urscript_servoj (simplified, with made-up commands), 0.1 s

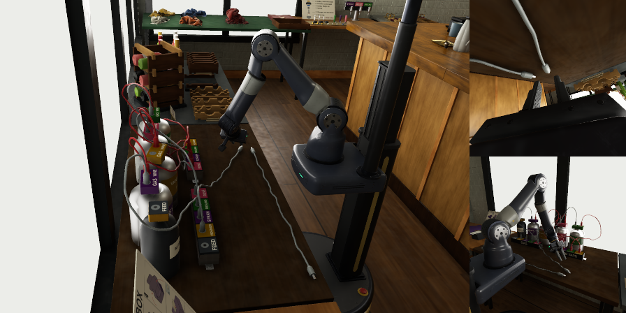R joints 16 53 102 -60 54 -29, 363 -249 73, -31 -63 -71, 89 -45 2, 28. Torso joints 513. Base. Camera 698 1295 891, -18 -85 -49, -98 17 6
servoj([0.2812, 0.9301, 1.7818, -1.0438, 0.9361, -0.5108])
rq_move(190)
set_torso([0.513])
set_base([0.000, 0.000, 0.0000])

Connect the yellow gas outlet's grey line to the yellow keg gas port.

servoj([0.2946, 0.9610, 1.7593, -1.0392, 0.9426, -0.5344])
set_base([0.000, 0.000, 0.0001])
